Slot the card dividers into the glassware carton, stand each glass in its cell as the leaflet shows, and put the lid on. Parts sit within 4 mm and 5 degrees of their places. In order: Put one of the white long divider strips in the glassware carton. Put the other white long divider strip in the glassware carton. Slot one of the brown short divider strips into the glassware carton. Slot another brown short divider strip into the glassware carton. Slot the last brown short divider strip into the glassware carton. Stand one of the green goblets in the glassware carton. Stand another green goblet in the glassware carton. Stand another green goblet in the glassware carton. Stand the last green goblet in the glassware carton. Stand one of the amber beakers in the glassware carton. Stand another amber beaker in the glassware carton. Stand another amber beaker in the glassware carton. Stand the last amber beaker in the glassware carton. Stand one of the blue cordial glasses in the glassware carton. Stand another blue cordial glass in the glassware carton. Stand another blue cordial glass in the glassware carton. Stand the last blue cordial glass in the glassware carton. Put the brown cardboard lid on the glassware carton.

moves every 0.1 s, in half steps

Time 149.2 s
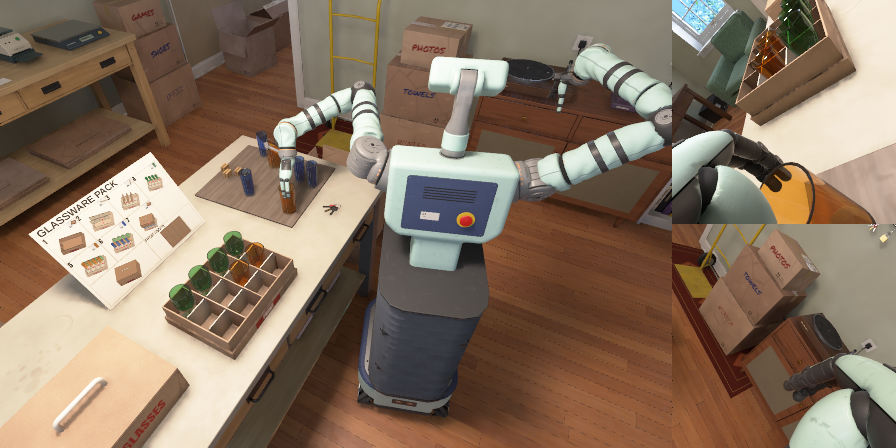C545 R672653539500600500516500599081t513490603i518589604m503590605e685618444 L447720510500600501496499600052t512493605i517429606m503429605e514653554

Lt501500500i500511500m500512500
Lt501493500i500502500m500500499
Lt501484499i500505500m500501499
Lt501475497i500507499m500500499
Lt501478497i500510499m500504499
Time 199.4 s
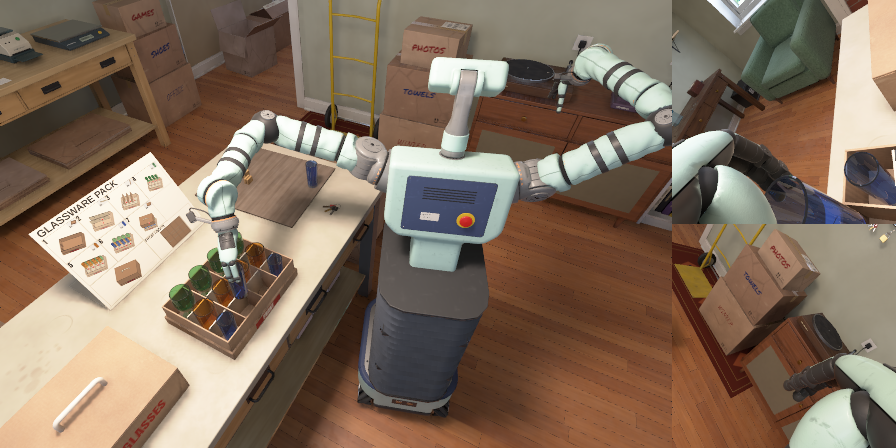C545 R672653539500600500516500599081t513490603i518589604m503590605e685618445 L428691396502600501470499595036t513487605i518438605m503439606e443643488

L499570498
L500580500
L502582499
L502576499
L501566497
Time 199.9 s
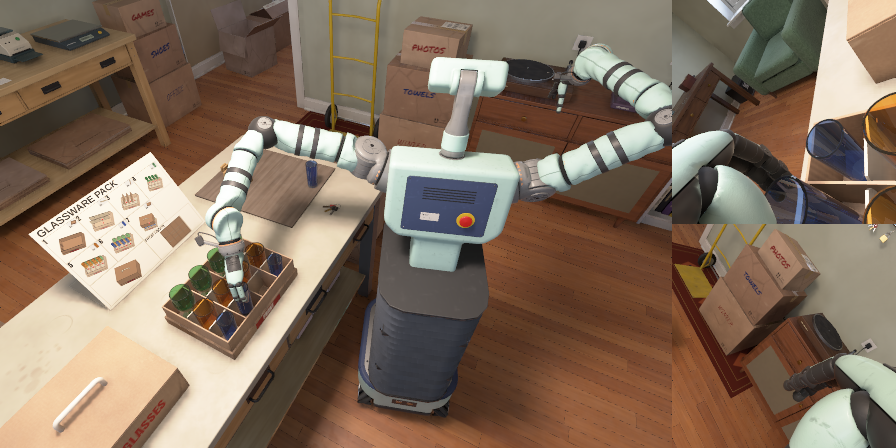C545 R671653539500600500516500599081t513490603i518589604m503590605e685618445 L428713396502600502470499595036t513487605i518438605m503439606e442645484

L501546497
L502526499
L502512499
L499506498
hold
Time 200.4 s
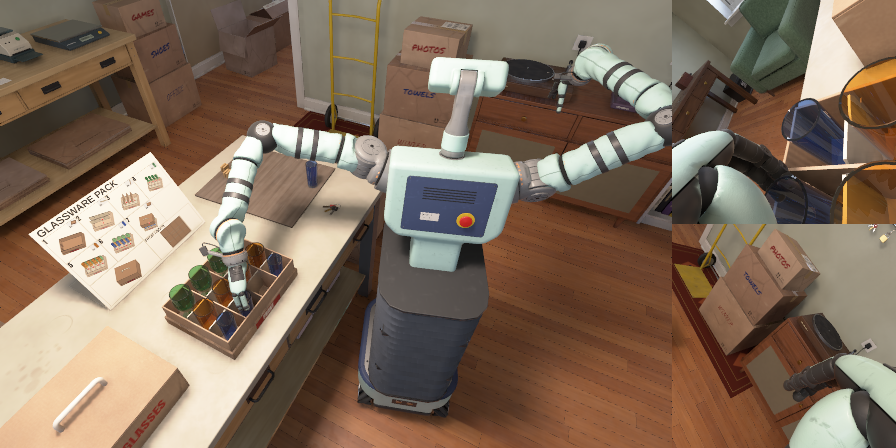C545 R671653539500600500516500599081t513490603i518589604m503590605e685618445 L428722396502600501470499595036t513487605i518438605m503439606e441647481

hold
L502496499
hold
L501498497t500484497i499510498m501506498
Lt500495500i500503500m500502500
Lt500501500i500499500m500499500
L502500499t500501500i500499500m500499500
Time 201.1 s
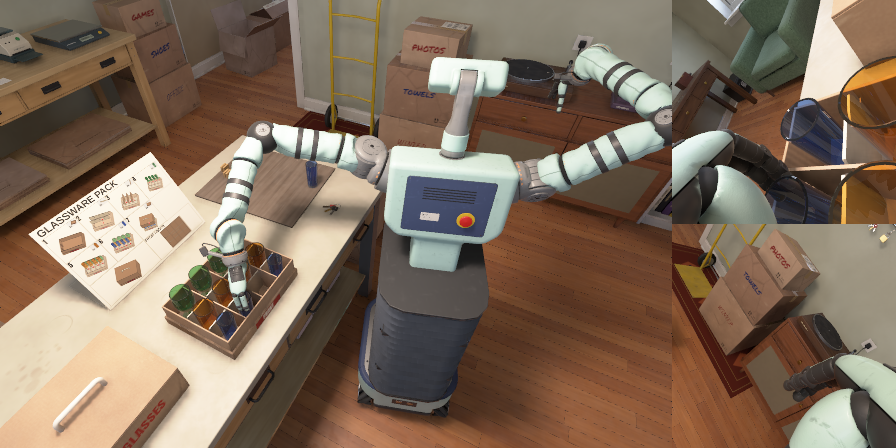C545 R672653539500600500516500599081t513490603i518589604m503590605e685618445 L428722395502600501470499595038t513488605i518437606m503438606e441647481

Lt500501500i500498500m500498500
L499496498t500502500i500498500m500497500
L499492498t500505500i500494500m500493500
L502478499t500510500i500489500m500488500
L501460502t500512500i500486500m500485500
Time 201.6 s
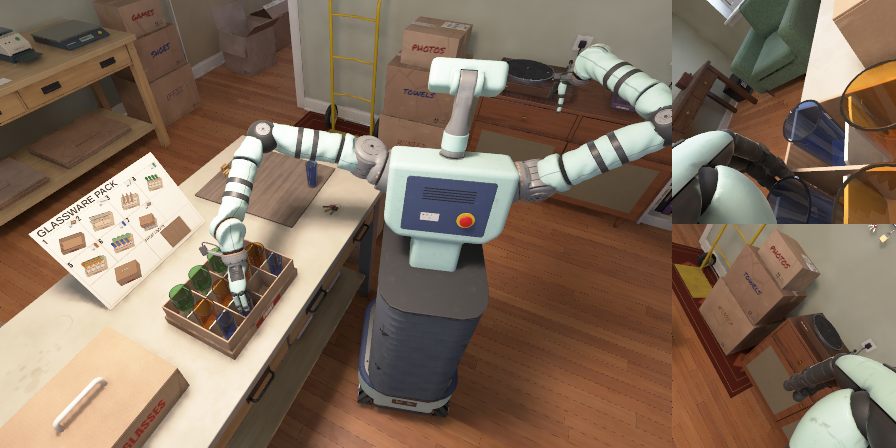C545 R671653539500600500516500599081t513490603i518589604m503590605e685618445 L428720396502600501470499595050t513493605i518431606m503431606e441646482

L504438514t500508500
L511424532500502500500m500494499
L518432560
L524446584500504500500
L527454594
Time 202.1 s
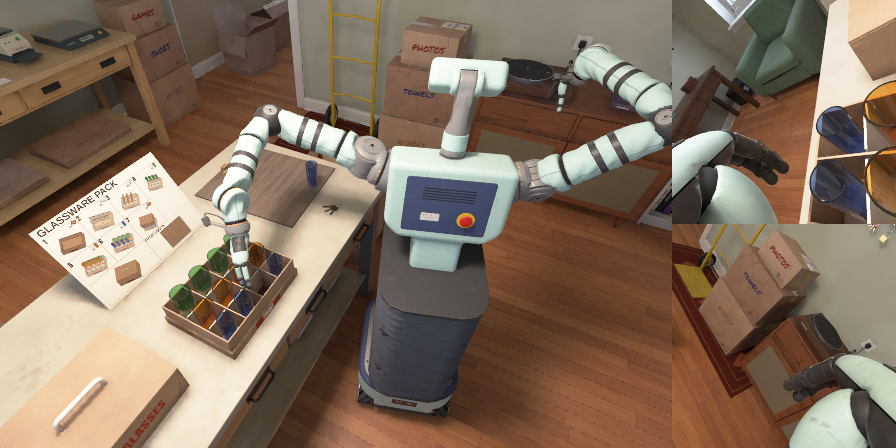C545 R672653539500600500516500599081t513490603i518589604m503590605e685618445 L431703409501600501472500596069t513501605i518420606m503420605e445642500

L528460597501504497500
L528466597501506497500
L528468597502506499500
L528470597502504499500
L528474602502504499500e578498585
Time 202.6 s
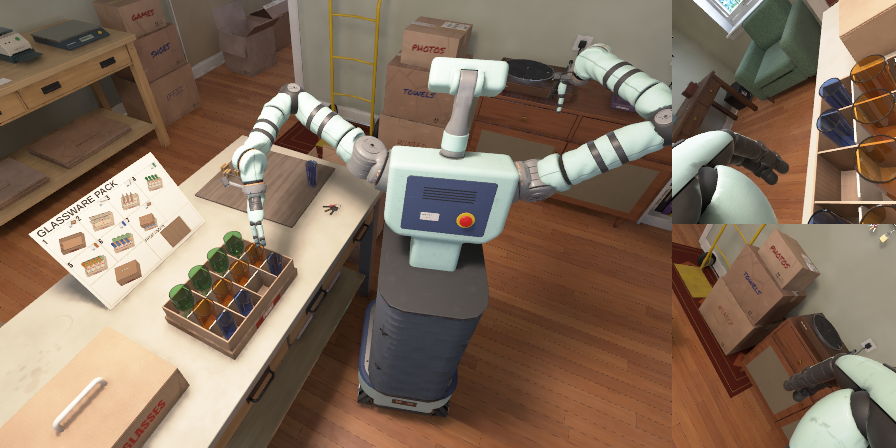C545 R672653539500600500516500599081t513490603i518589604m503590605e685618445 L438694436500600500477500597069t513501605i518420606m503420605e461640527

L528480602501504497500e587498581
L528482602501504497500
L528486602502504499500
L528490602504504498500
L528494602504504498500
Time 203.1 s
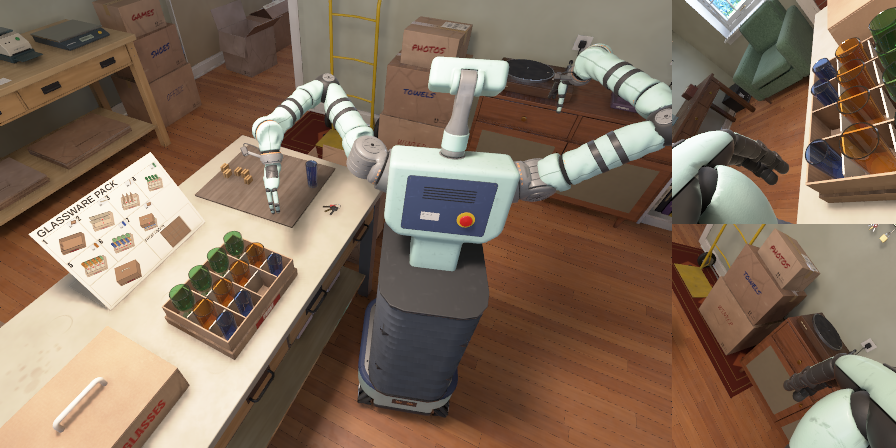C545 R672653539500600500516500599081t513490603i518589604m503590605e685618444 L446690465500600500481500598069t513501605i518420606m503420605e487642547

L528496602502504499500e609506535
L528500602501504497500e610508527
L529504603501506497500e604508515
L526510603e596508507
L526512603502504499500e588502498
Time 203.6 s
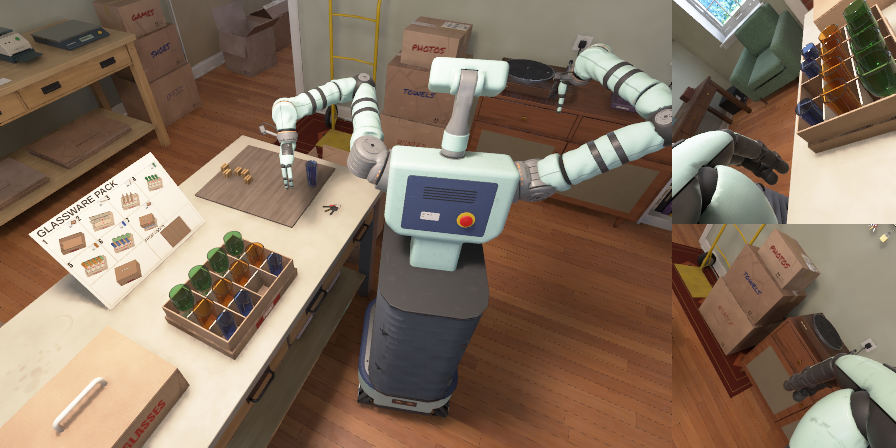C545 R672653539500600500516500599081t513490603i518589604m503590605e685618444 L454691494500600499486501599069t513501605i518420606m503420605e516646553

L526516603502506499500e581498493
L526520601
L526522601504504498500
L526526601504506498500
L527530598502506499500e535498490
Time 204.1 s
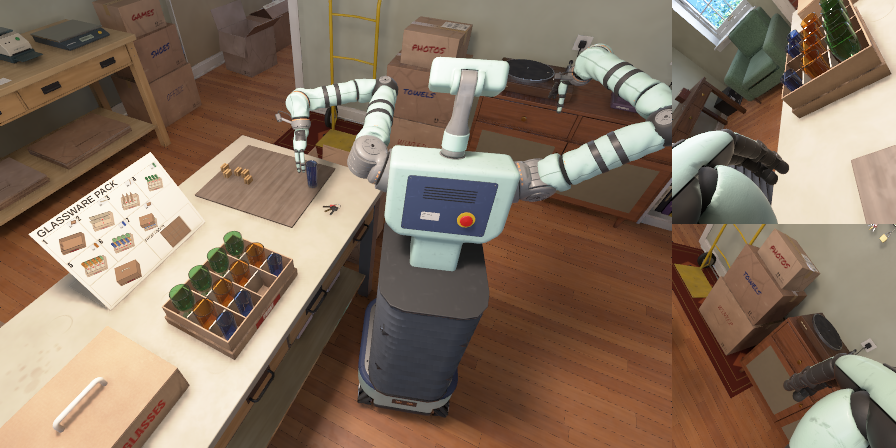C545 R672653539500600500516500599081t513490603i518589604m503590605e685618444 L461697519500600499490501600069t513501605i518420606m503420605e534648551

L526534596502504499500
L524542593503504501500
L520548584503504501500
L513546556
L506540526504502498500
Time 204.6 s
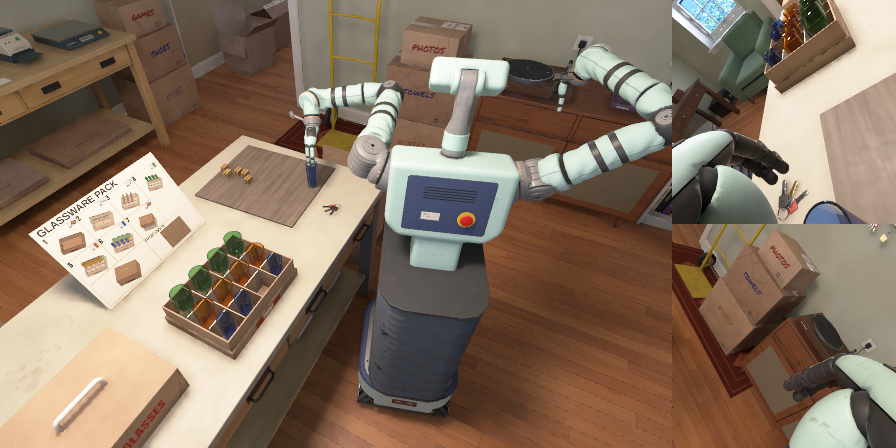C545 R672653539500600500516500599081t513490603i518589604m503590605e685618444 L467709544499600499495501600069t513501605i518420606m503420605e538652551

L502524510
L500506500502500499500
hold
hold
L496520500t500498500i500502500m500503500
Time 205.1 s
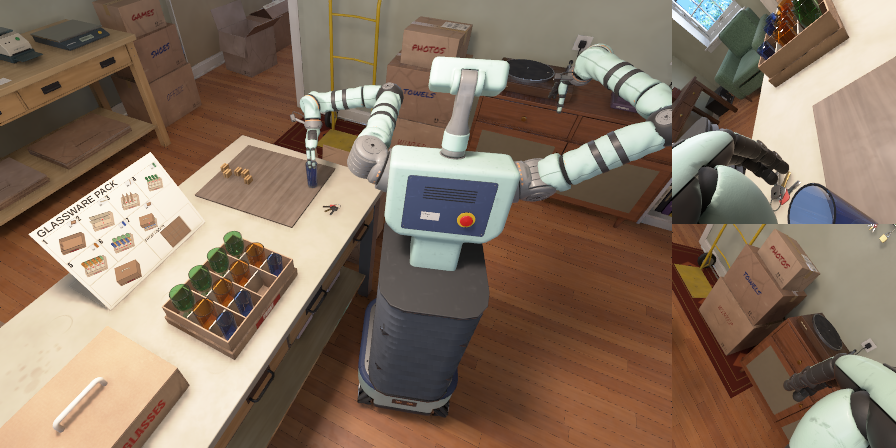C545 R672653539500600500516500599081t513490603i518589604m503590605e685618444 L468713546500600500495500600069t513501605i518420606m503420605e537653551

L496538500t500493500i500507500m500509500e489518505
L496530500t500489500i500511500m500512500
L497516499t500490500i500511500m500512500
Lt500490500i500511500m500512500
Lt500490500i500511500m500512500
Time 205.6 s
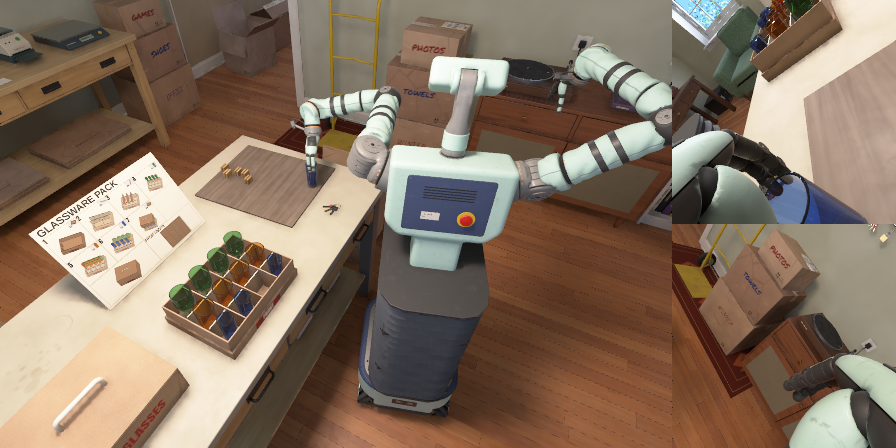C545 R672653539500600500516500599081t513490603i518589604m503590605e685618444 L467720546500600500495500600044t513490605i518433606m503434605e536656552

Lt500490500i500512500m500512500
L499498498t500499500i500502500m501500500
Lt500491499i499504499m501501499
Lt501482496i499508497m501502498
L498496496t501480496i499511497m500505498
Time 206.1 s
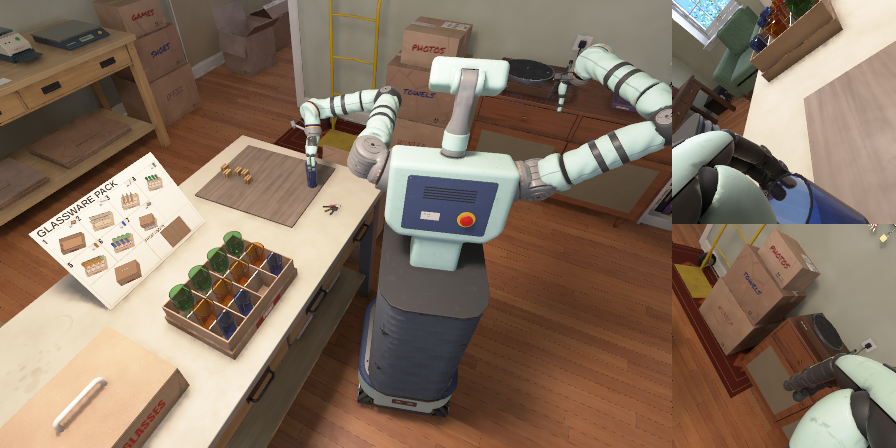C545 R672653539500600500516500599081t513490603i518589604m503590605e685618444 L468720546500600500495500600037t513487605i518437606m504437605e536656552

L497482488t502479495i500515496m500509497
L494466474t501484497i500513498m500509498
L487460444500496500500t501487498i499511498m500507499
L480462416500494500500t501485497i499511498
L477466400500494500500t501482496i499512497m500507498e486496504
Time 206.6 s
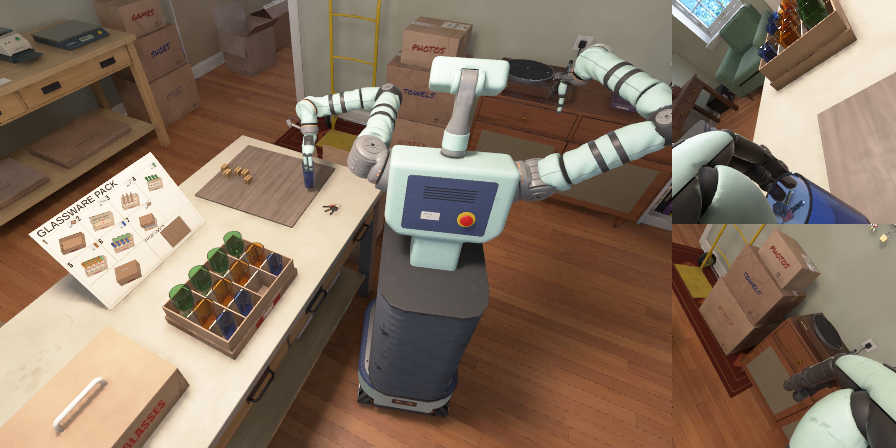C545 R672653539500600500516500599081t513490603i518589604m503590605e685618444 L465712535500600501493499600036t513487605i518438605m503439605e536654551

L474470395t502480496i499513497e477500507
L476472394497496499500t502479496i499514497m501508498e469506508
L476472394497494499500
L474474393498494501500
L475474390498494501500
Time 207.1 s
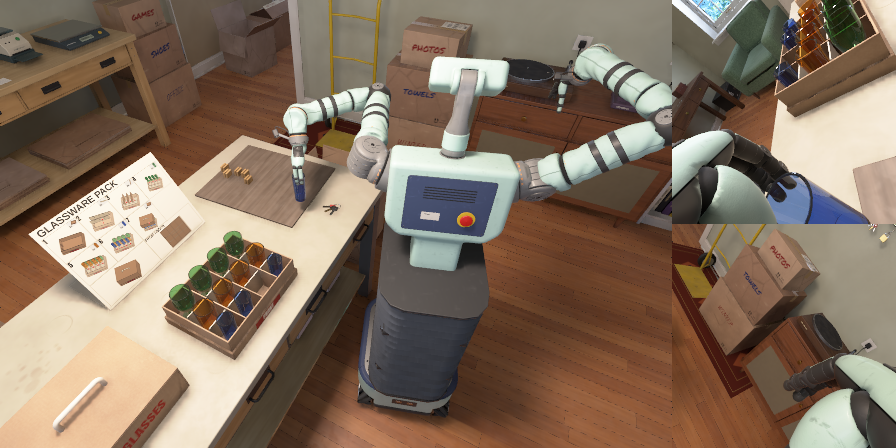C545 R672653539500600500516500599081t513490603i518589604m503590605e685618444 L459705506501600501488499599036t513487605i518438605m503439606e526655554

L475472392498494501500e424504507
L474472393498494501500e412500502
L475472392498494501500e402500493
L475472392498494501500e398496486
L475474392496494502500e392494474
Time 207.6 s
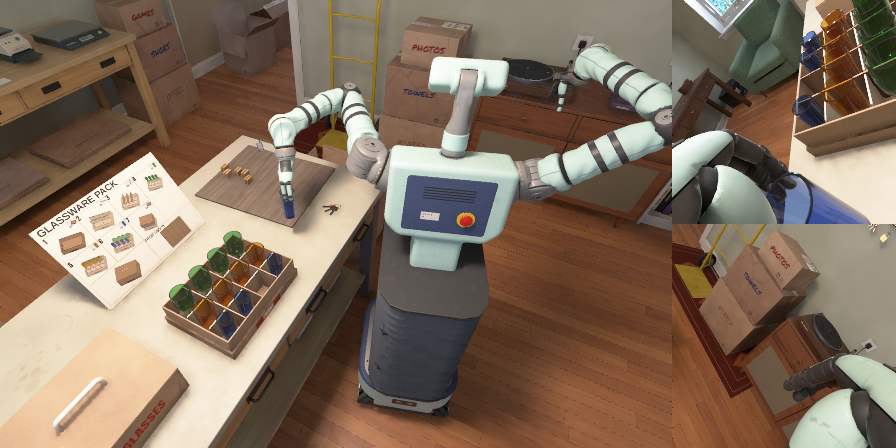C545 R672653539500600500516500599081t513490603i518589604m503590605e685618444 L452698477501600501482499598036t513487605i518438605m503439606e499654553

L475472392496494502500
L475472392498494501500
L475472392498494501500
L475472392498494501500
L475474390
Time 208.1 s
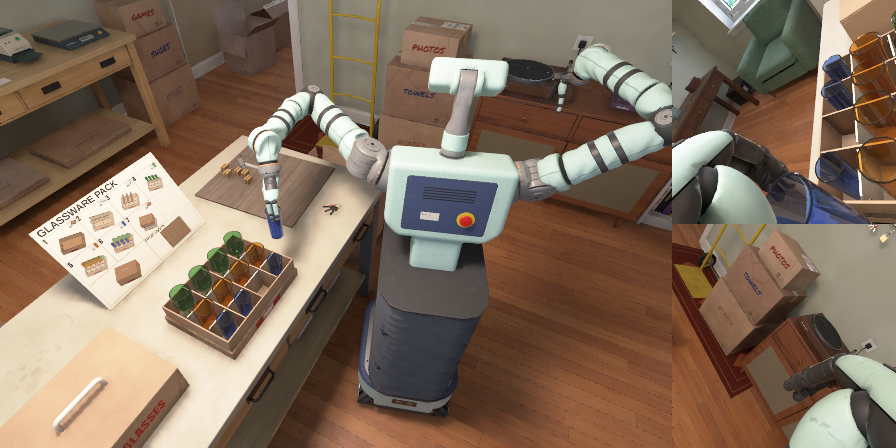C545 R672653539500600500516500599081t513490603i518589604m503590605e685618444 L445691448501600501476499597036t513487605i518438605m503439606e469649538

L475478390497496504500
L475480392497494504500
L475480392498494501500
L478484398498494501500
L484496419
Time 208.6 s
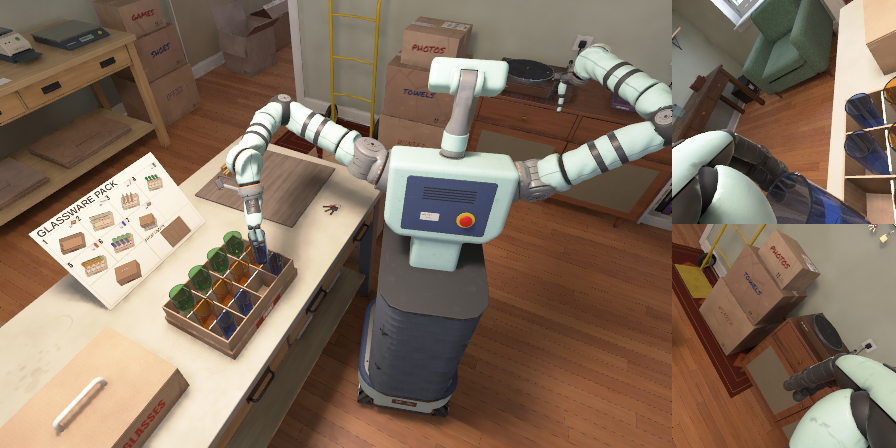C545 R671653539500600500516500599081t513490603i518589604m503590605e685618445 L439687420501600501471499596036t513487605i518438605m503439606e450645513

L489506443499498503500t500479496
L493504470
L498500490
L501498497498500501500
hold
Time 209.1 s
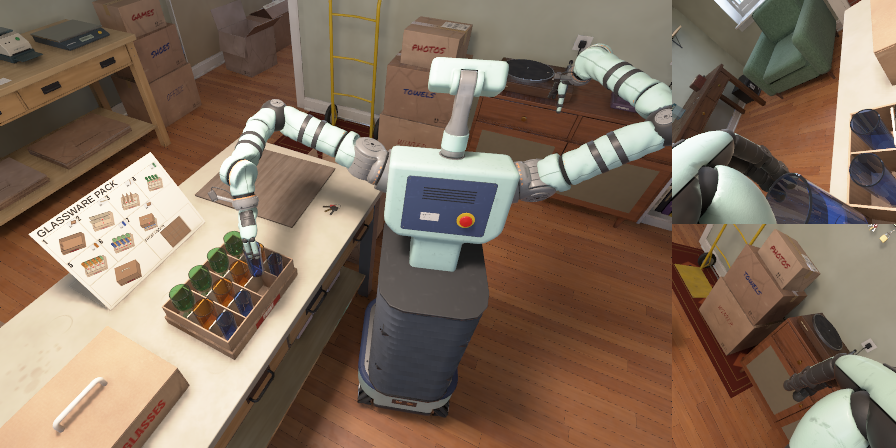C545 R672653539500600500516500599081t513490603i518589604m503590605e685618445 L437688412500600500470500595036t512487605i518439605m503439606e447644506

L499498498
L499510498
L500526500
L500550500
L500570500
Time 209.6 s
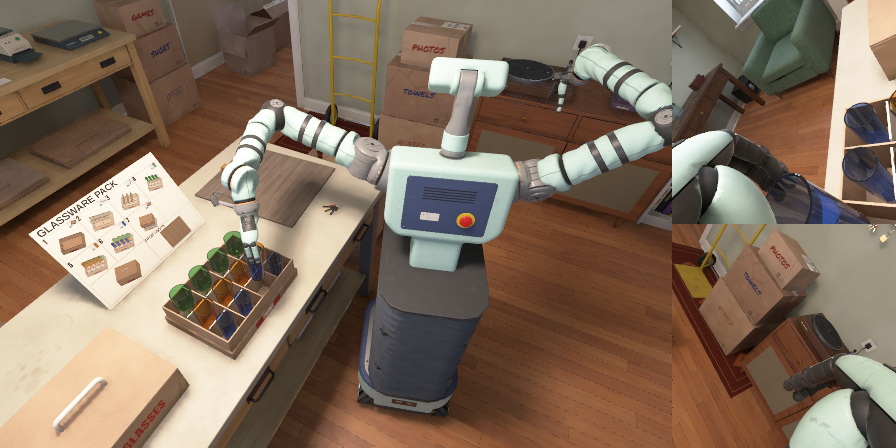C545 R672653539500600500516500599081t513490603i518589604m503590605e685618445 L437695413500600500470500595036t512487605i518439605m503439606e447644506

L502580499
L501584497
L501576497
L502564499t503479495i500513497m500508497
L502546499
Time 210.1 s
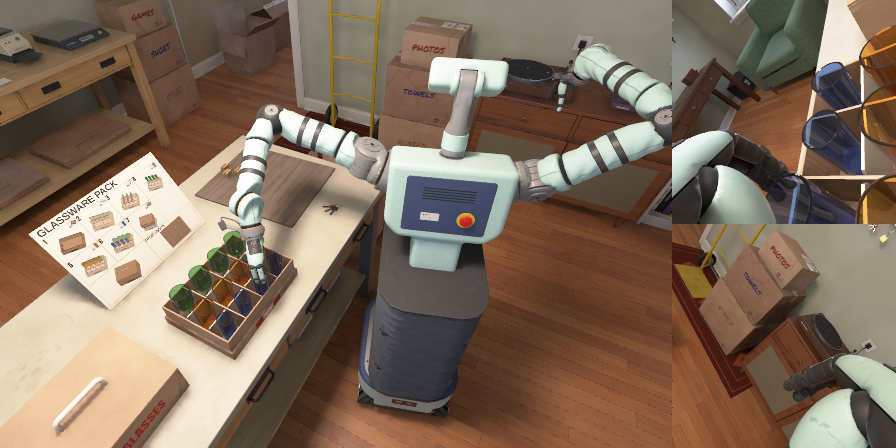C545 R671653539500600500516500599081t513490603i518589604m503590605e685618445 L437715413500600500470500595036t512487605i518439605m503439606e445645502

L500528500
L499514498
L501506497
hold
hold
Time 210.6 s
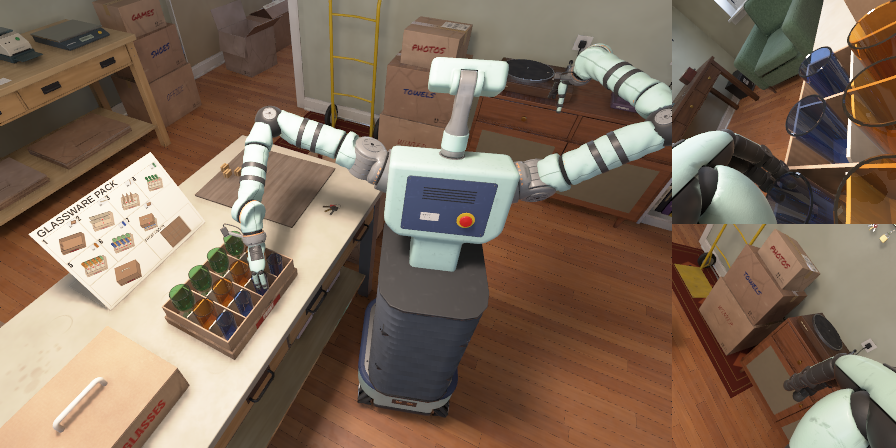C545 R672653539500600500516500599081t513490603i518589604m503590605e685618445 L437721413500600500470500595035t513487604i518439606m503440605e444645500

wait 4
L503498496
hold
Lt501480496m501507498
hold
Lt501484498i499510498m501505499
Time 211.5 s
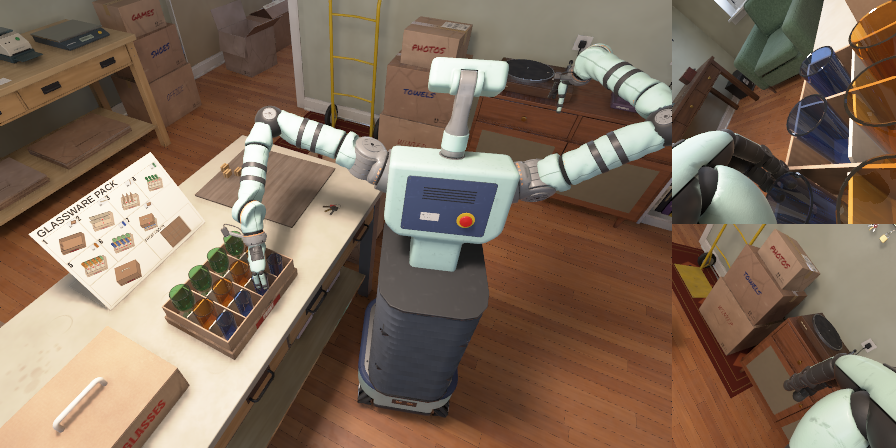C545 R672653539500600500516500599081t513490603i518589604m503590605e685618445 L437721412500600500470500595035t513487604i519439606m503439605e444645500

Lt500495500i500503500m500502500
L500500500t500501500i500499500m499500500
Li500499500m499499500
Lt500501500i500498500m500498500
L501498497t500502500i500498500m500497500
L501492497t500505500i500493500m500493500
L501476497t500509500i499488500m500488500
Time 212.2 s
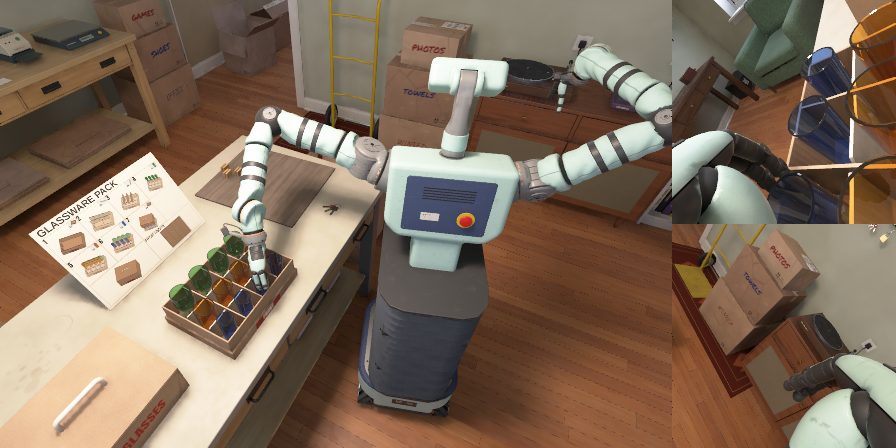C545 R671653539500600500516500599081t513490603i518589604m503590605e685618445 L437720413500600500470500595046t513492605i519433606m502434606e444645500

L501458497t500509500i499488500m501488500
L501432497t500505500
L501412497
L501422497
L501444497499500498500
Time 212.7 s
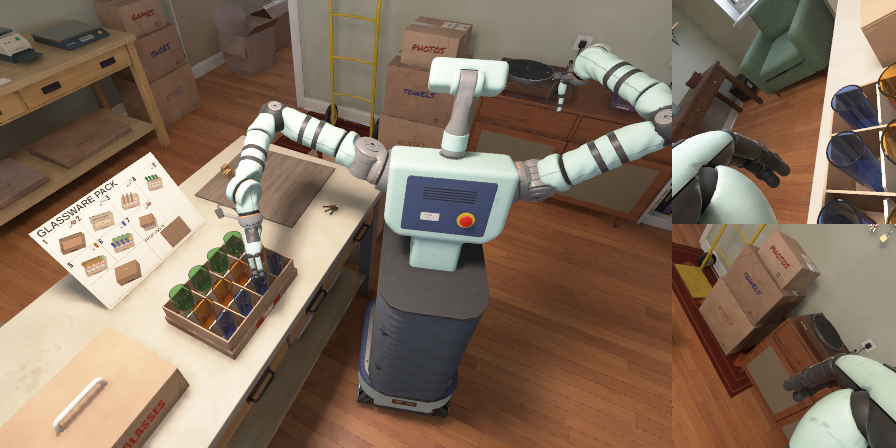C545 R672653539500600500516500599081t513490603i518589604m503590605e685618445 L438702412500600500470500595062t513498605i518423606m503423606e446645505

L499470498
L499490498
hold
hold
B498500500
B493499500
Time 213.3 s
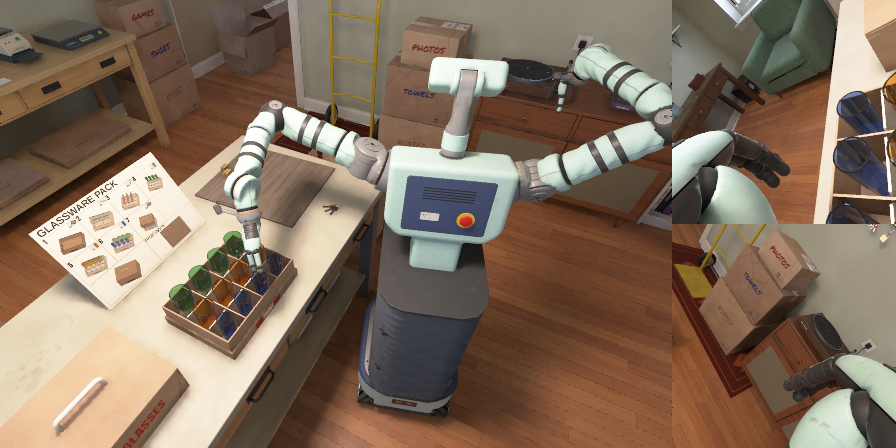C545 R672653539500600500516501599081t513490603i518589604m503590605e685618444 L437700412501600499470501595063t513498605i518423606m503423606e446645506

B484499500
B476499500
B468499500
B460499500
B453499500
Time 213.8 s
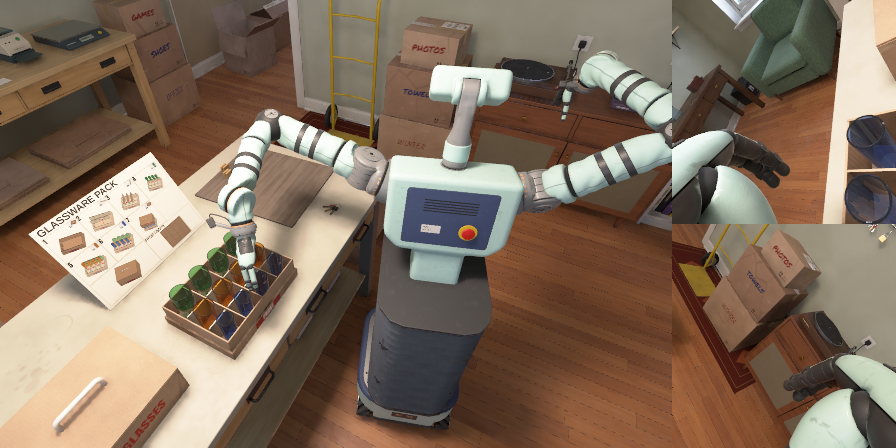C545 R670653524500600500516500599081t513490603i518589604m503590605e683618429 L436700397501600499470501595063t513498605i518423606m503423606e444645490

B448498500
B443498500
B438498500
B435497500
B433497500
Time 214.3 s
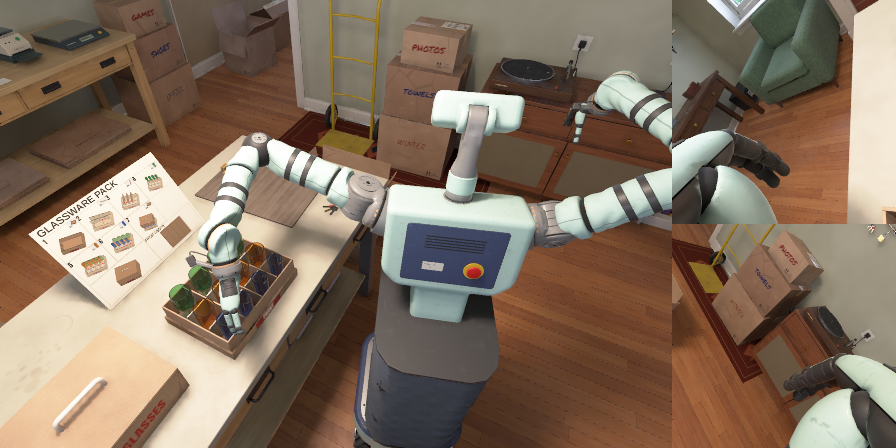C545 R666653496500600500516501599081t513490603i518589604m503590605e679618397 L432700369501600499470501595063t513498605i518423606m503423606e441645459

B431498500
B431498501
B432497501
B433497500
B436498500
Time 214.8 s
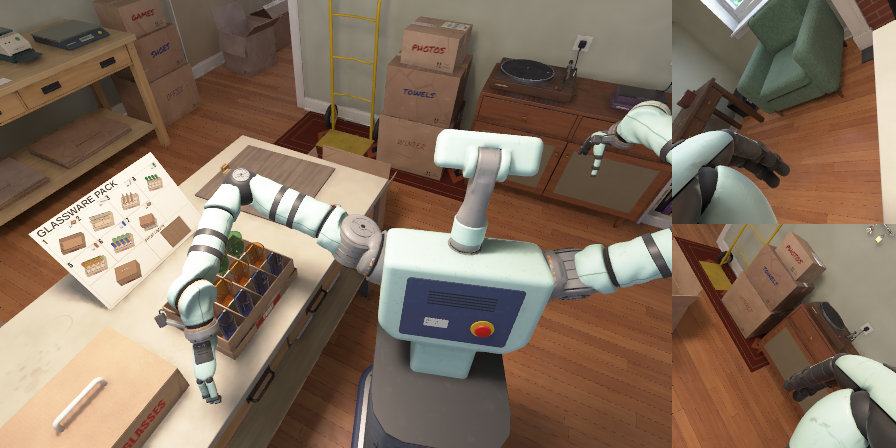C545 R661653454500600500516500599081t513490603i518589604m503590605e675618360 L427700327501600500470501595063t513498605i518423606m503423606e436645421

B441498500
B445498500
B451498500
B458499500
B464499500
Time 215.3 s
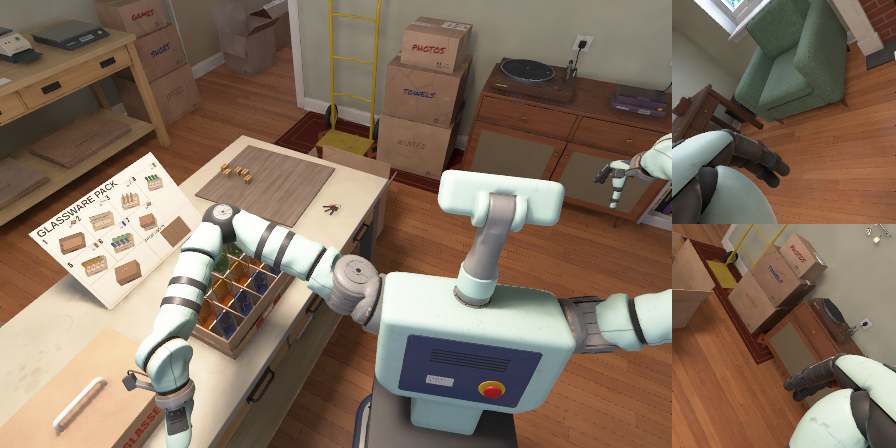C545 R657653425500600500516500599081t513490603i518589604m503590605e671618331 L423700298501600500470500595063t513498605i518423606m503423606e432645392

B472499500
B480499500
B488499500
hold
hold
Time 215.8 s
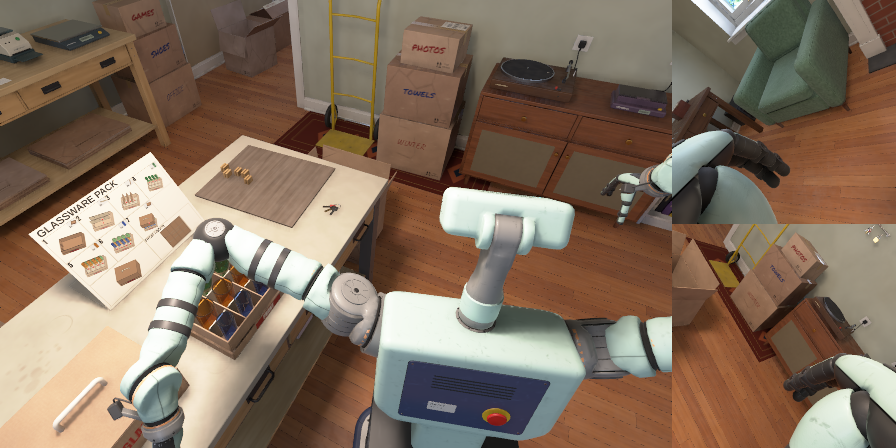C545 R656653415500600500516500599081t513490603i518589604m503590605e670618321 L422700288501600500470500595063t513498605i518423606m503423606e431645382

hold
hold
hold
hold
hold
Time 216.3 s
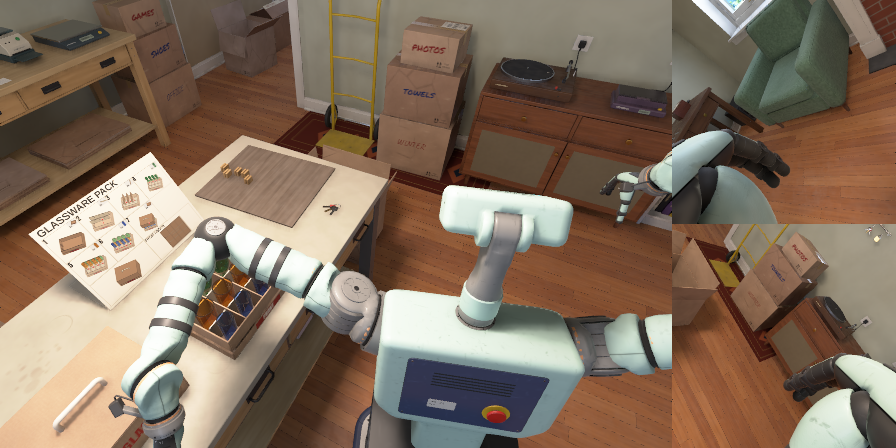C545 R656653416500600500516500599081t513490603i518589604m503590605e670618322 L422700289501600500470501595063t513498605i518423606m503423606e431645382

hold
L498492501500506500500t500499500i500499500m500501500
L492484502500514500500t500494500i500504500m500506500
L485480505500522500500t500488500i500510500m500512500
L477480511500528500500t500488500m500512500
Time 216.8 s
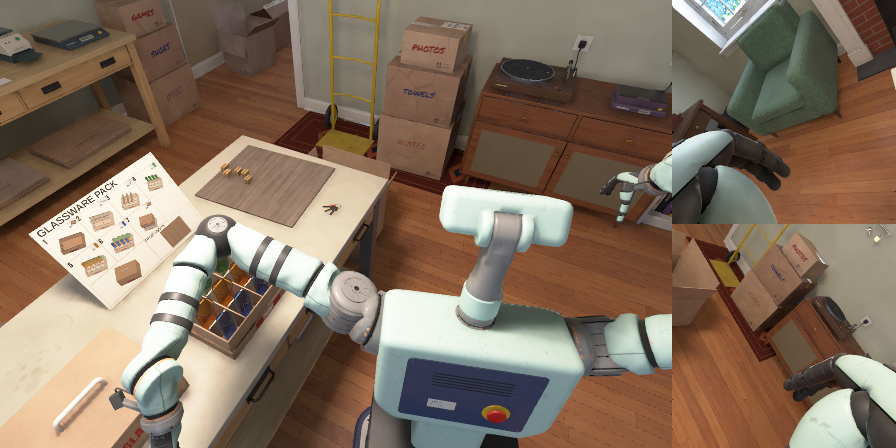C545 R656653416500600500516500599081t513490603i518589604m503590605e670618322 L420697290501600499480501598053t513494605i518426606m503429606e432644384

L467486515500534500500t500489500i500509500m500511500
L462494518500536500500t500497500i500509500m500506500
L462498518503536501500t500497500i500505500
L462500518503536501500t500497500i500505500
L461502516501534502500t500495499i500504499m500502499
